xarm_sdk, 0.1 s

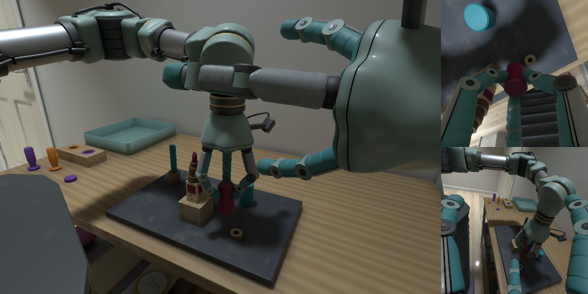R 381 -102 313, -5 100 -7, 97 4 -25, 142, tips 0 -82 147, 71 41 147, -71 41 147. L 478 51 106, 0 0 -100, 32 -95 0, 24, tips 0 21 146, 16 -9 146, -19 -11 146. Camera 211 -262 350, 58 73 -36, 78 -62 1
right.set_servo_cartesian([381.0, -101.6, 312.7, -105.1, -74.8, 17.7])
right.set_gripper_position(850)
right.move_thumb(0.0, -81.8, 146.7)
right.move_index(70.7, 40.8, 146.7)
right.move_middle(-70.7, 40.8, 146.7)
left.set_servo_cartesian([477.9, 50.6, 106.1, 179.8, 0.0, 18.9])
left.set_gripper_position(146)
left.move_thumb(0.0, 21.0, 146.0)
left.move_index(15.7, -9.5, 146.1)
left.move_middle(-18.5, -10.5, 146.0)

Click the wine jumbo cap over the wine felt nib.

right.set_servo_cartesian([380.8, -101.5, 312.7, -105.4, -74.8, 18.0])
left.set_servo_cartesian([473.1, 61.6, 163.2, 179.8, 0.1, 18.9])
left.set_gripper_position(58)
left.move_thumb(0.0, -1.0, 134.6)
left.move_index(-11.7, 6.4, 126.7)
left.move_middle(9.5, 5.3, 127.5)
